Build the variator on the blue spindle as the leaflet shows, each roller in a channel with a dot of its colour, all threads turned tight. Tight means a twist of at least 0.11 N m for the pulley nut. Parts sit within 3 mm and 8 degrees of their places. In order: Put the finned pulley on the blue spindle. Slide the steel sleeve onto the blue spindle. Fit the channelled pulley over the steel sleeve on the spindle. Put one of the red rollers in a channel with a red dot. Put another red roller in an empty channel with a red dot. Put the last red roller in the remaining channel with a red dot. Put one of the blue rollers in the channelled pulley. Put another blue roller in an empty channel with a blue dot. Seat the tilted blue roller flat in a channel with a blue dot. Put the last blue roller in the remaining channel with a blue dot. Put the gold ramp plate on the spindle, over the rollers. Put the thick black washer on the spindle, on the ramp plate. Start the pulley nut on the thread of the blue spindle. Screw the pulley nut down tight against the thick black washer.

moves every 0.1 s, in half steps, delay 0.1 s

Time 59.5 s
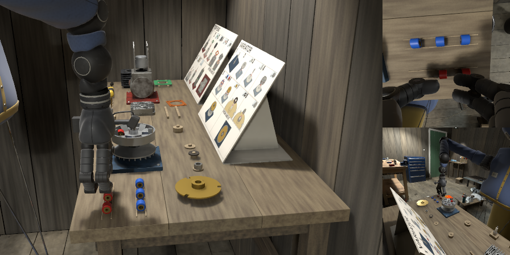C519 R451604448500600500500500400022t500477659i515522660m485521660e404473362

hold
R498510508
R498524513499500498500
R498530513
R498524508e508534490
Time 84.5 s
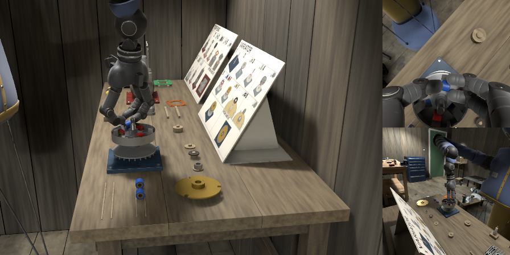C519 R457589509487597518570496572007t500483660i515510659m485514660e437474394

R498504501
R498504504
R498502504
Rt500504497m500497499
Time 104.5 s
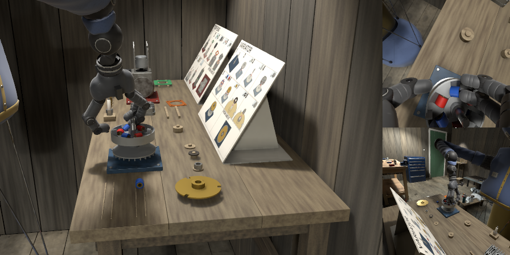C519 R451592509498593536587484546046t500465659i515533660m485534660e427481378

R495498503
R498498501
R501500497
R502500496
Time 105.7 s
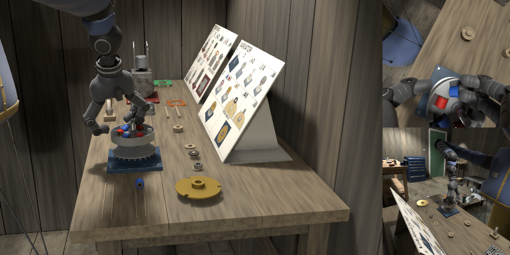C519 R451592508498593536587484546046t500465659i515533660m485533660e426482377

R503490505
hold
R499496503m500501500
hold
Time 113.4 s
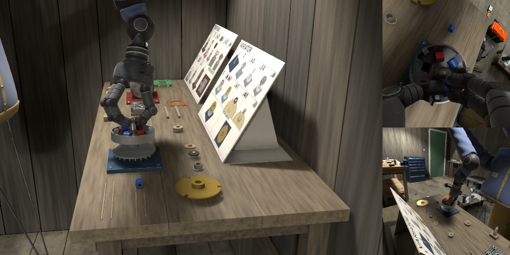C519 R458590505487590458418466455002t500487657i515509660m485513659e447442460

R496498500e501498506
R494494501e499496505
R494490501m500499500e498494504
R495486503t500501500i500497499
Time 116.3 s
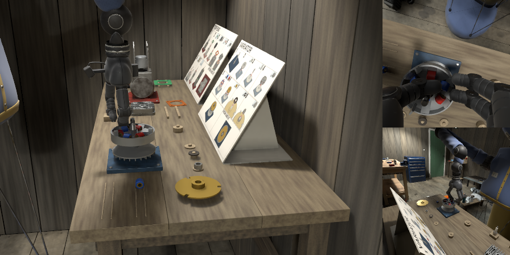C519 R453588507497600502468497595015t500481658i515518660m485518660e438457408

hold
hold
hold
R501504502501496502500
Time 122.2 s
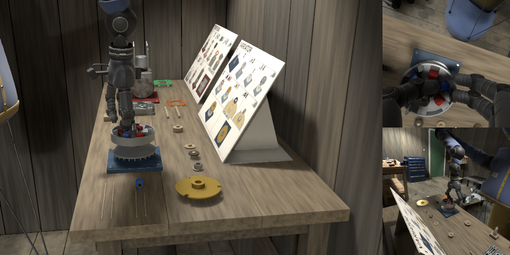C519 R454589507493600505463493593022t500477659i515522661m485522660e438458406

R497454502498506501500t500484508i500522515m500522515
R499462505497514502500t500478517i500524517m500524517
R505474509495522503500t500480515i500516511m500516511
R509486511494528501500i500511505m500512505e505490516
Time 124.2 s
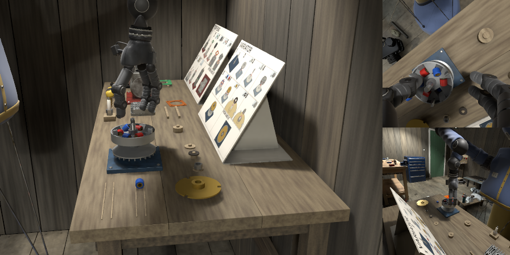C519 R463580514488599492557513581090t500443677i515555678m485555678e445454424

R510498508492530498500e499474533
R509500511493530500500e501480530
R507514508495524499500
R506524506496514498500
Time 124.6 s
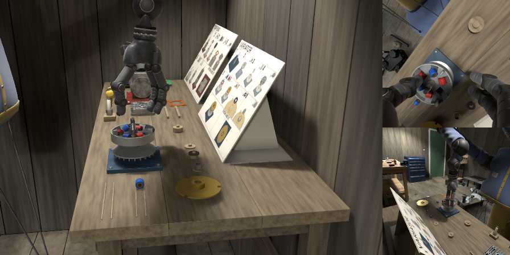C519 R465580516486599490573517566090t500443677i515555678m485555678e445450431

R502518503497506499500
hold
R497498502
hold
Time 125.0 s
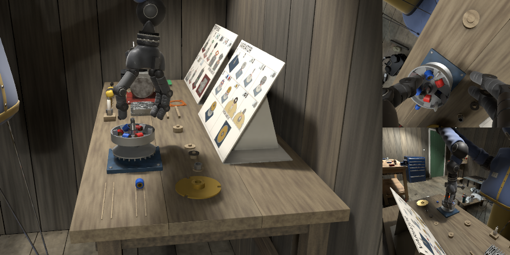C519 R466584516486598489576518563090t500443677i515555678m485555678e447452432

R498500501
R498508501
R498516501
R498518501
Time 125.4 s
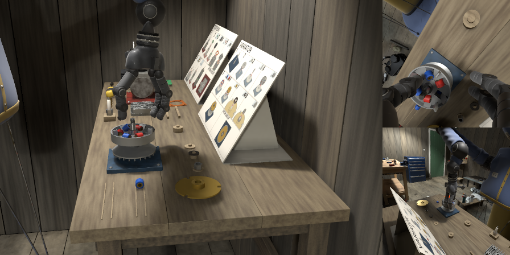C519 R466585516486598489576518563090t500443677i515555678m485555678e447453432

R499514503
R499510503
R499508503
R498506501
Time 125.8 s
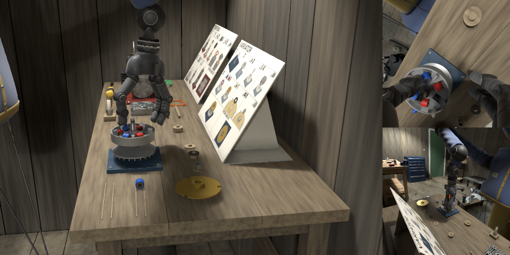C519 R466588516486598489576518563090t500443677i515555678m485555678e449455432

R497504502
R500500504
R501498506
R503496505t500501500
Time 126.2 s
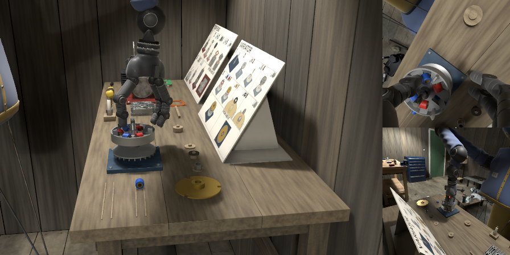C519 R466589516486598488576518563091t500442677i515555678m485555678e449456432

R503496505
R503496505
R503496505t500502500
R503496505e498496501
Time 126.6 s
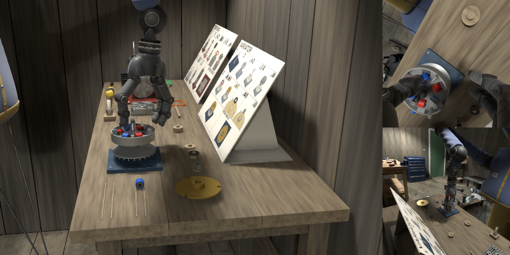C519 R467589517486598489576518563090t500442677i515555678m485555678e449456433

R505494504
R505494504
R505494504
R504496502
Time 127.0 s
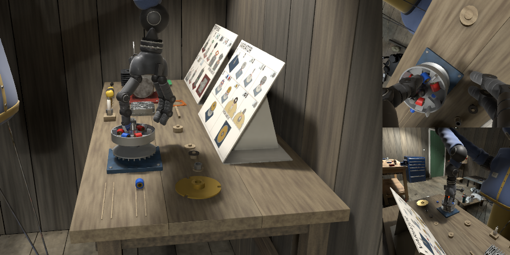C519 R468588517486598489576518563090t500443677i515555678m485555678e449455434

R504496502
R503496505t500502500
R501498506
R500498507
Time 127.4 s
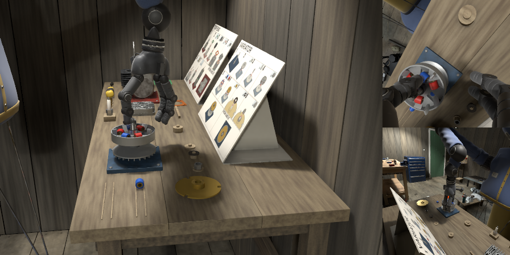C519 R469588517486598489576518563090t500443676i515555678m485555678e449455434

R500500507
hold
hold
R499498503
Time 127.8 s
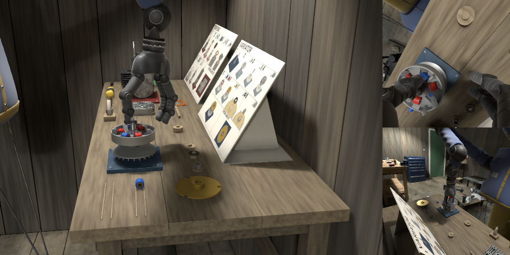C519 R469588518486598488576518563089t500443676i515555678m485555678e449455435

hold
hold
Rt500501500
hold
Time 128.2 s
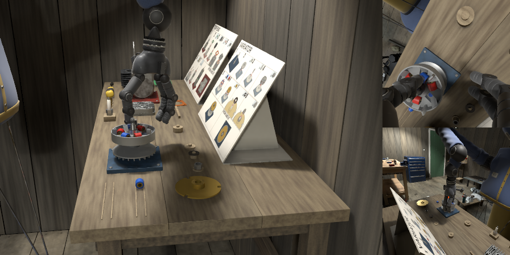C519 R470588518486598488576518563089t500443676i515555678m485555678e449455435

R501498502
R504498502
R505498504
R505498504t500501501
R505498504
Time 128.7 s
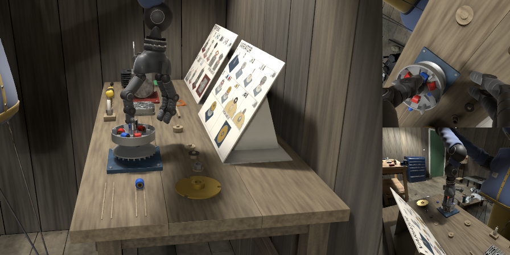C519 R471587518486598488576518563090t500443676i515555678m485555678e449455436

R504500502
R503500501t500501500
hold
hold
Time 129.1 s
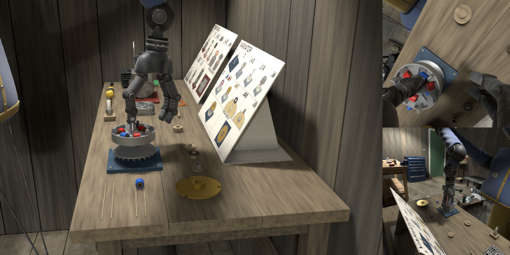C519 R472587518486598488576518563090t500442677i515555678m485555678e450455436

Rt500502500
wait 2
R499498503t500503500
R502498503
R505498504t500503499
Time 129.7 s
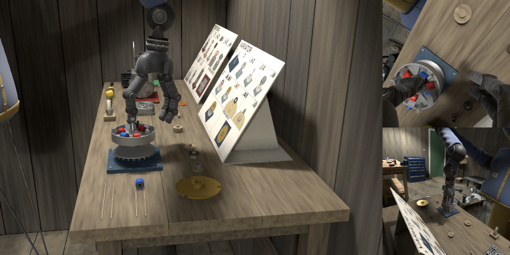C519 R472587519486598488576518563090t500443677i515555678m485555678e450455436

hold
hold
hold
hold
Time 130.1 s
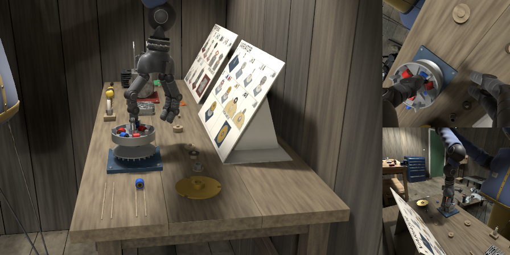C519 R473587519486598488576518563088t500444676i515555678m485555678e450455436

R499496503t500500501
R499492503
R498484501
R498476501t500505500i500496500m500496500
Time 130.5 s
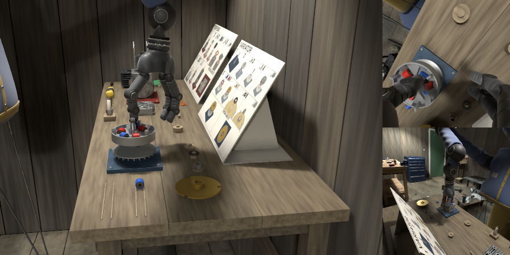C519 R473587519486598489576518563088t500444677i515555678m485555678e449454436

R498474501502502499500t500512494i500488495m500488495
R496478500t500512493i500488494m500488494e490488487
R492486498503506498500t500511489i500488489m500488489
R491492496508508498500t500512486i500487486m500487486
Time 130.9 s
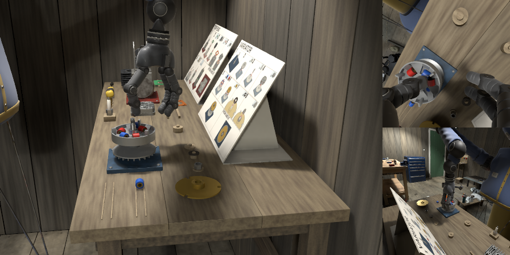C519 R472582518487599490576517562065t500456671i515543673m485543673e447452433

R490496494510510497500t500510489i500488489m500488489
R489496493510510497500t500507493i500490493m500490493
R488498496509510499500t500503498i500491498m500491498
R488498496509510499500t500502500i500489499m500489499
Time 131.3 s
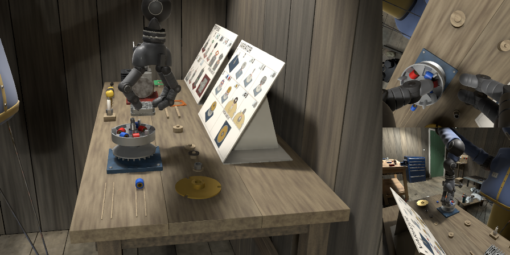C519 R470582517489599497581511558039t500468658i515529660m485529660e445454424

R491498496511510498500t500503500i500495500m500495500
R490498494510510497500t500505500i500495500m500495500
R489498493509510499500t500506500
R488498496509508499500
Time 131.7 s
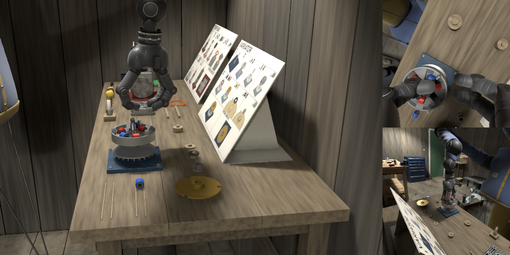C519 R469582516490599504585506552027t500472658i515521660m485521660e442458415

R488498496509508499500t500504500
R490500494509510499500t500504500
R490498494511510498500t500500499i500499500m500499500
R490498494511510498500t500501499i500498499m500497499e482516457
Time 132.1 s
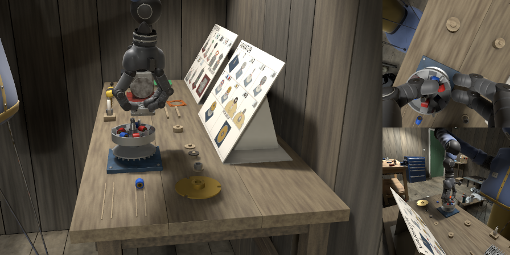C519 R467582514491599512588503547020t500477659i515520660m485520660e439462406

R490498494509510499500i500499500m500499500
R488498496509510499500t500503499i500498499m500499499
R488500496509508499500t500502501i500501500m500501500
R490498494510508501500
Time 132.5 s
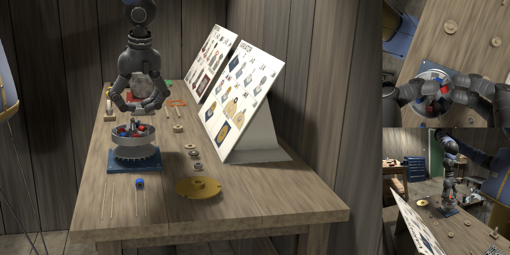C519 R465582513493598519592499540018t500478657i515518660m485518659e436464398

R490498494510510501500m500501501
R490500494510510501500
R490500494510510501500
R490500494509508499500
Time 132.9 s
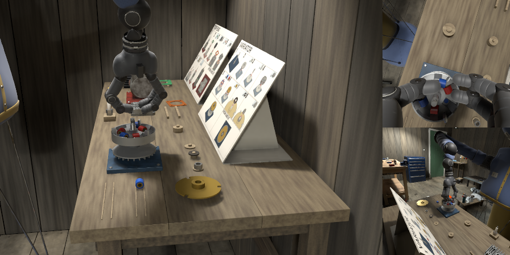C519 R463582512494596526594497534018t500479659i515520660m485519660e432469390

R489504497509508499500
R491508496507506500500
R495514499505504501500
R498514501
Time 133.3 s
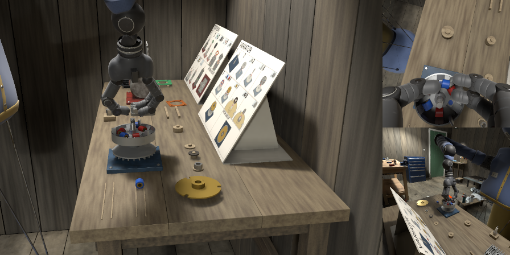C519 R461584511495595532596495529018t500479659i515520660m485519660e430473385

R499510503
hold
hold
hold
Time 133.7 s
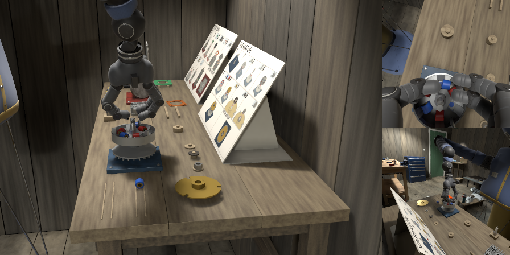C519 R461586511495594533596495528018t500479659i515520660m485519660e430475384

R499506503499500498500
R499512503
R499514503
R499510503
R499508503e501502502
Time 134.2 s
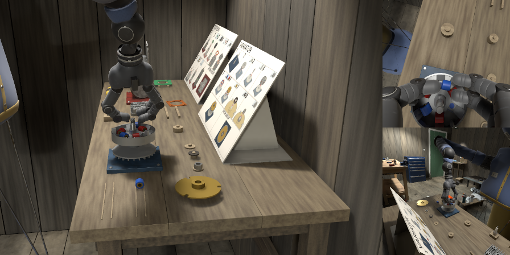C519 R462588511495595532596495528018t500479659i515520660m485519660e431476385

R499504503
R499500503
hold
Rt500505500i500496500m500495500
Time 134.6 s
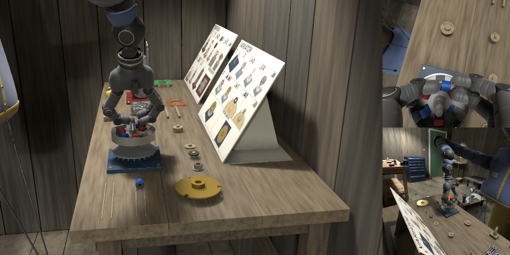C519 R462590511496595532596495528018t500479659i515520660m485519660e431476385

hold
Rt500505500i500496500m500495500
Rt500504500i500495500m500495500
Rt500498500m500499500
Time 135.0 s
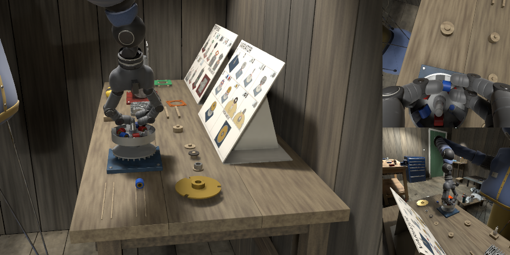C519 R462590511496595532596495528009t500483659i515515660m485515661e431476385

Ri500495500
Ri500495500
Ri500495500m500500499
Rt500501499i500501500m500499499
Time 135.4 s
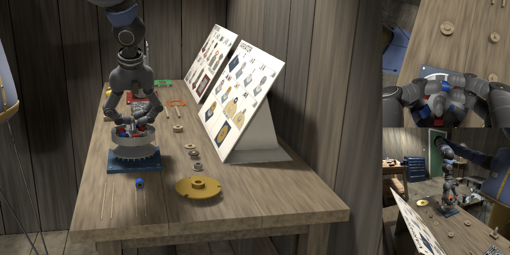C519 R462590511496595532596495528008t500481659i515509660m485515660e431476385

Rt500504499i500500499m500497499
Rt500504500i500498500m500497500
Rt500501500i500499500m500499500
Rt500502499i500499500m500497498
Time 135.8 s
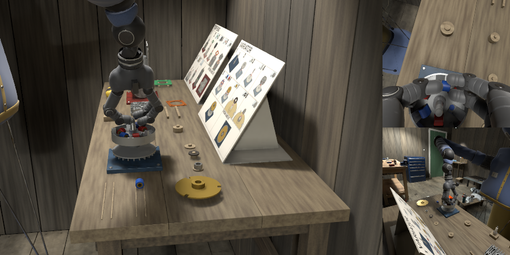C519 R462590511496595532596495528006t500483659i515508660m485515661e431476385

Rt500502498
Rt500503498i500498499m500496498
hold
Ri500499500
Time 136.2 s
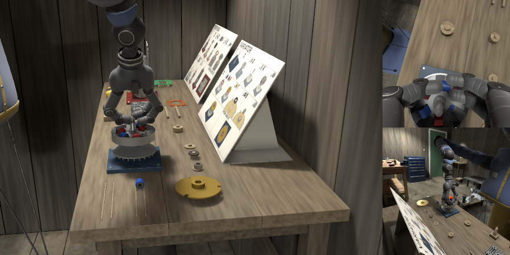C519 R462590511496595532596495528006t500483659i515507659m485515661e431476385

hold
hold
R498494501
R497490502498500501500
R492488502495492499500
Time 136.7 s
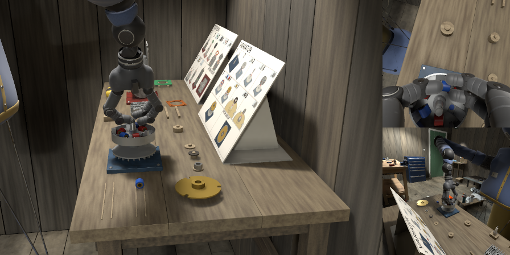C519 R462589511495595532596495528005t500483659i515507659m485515661e431475385

R489488502489484497500
R487492501486478497500
R485496502485478498500
R488498500489486497500
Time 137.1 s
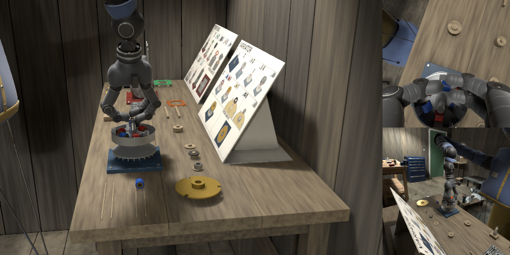C519 R459588510494597523591496541005t500483659i515507659m485515661e434470392

R494498501495494499500
hold
hold
hold
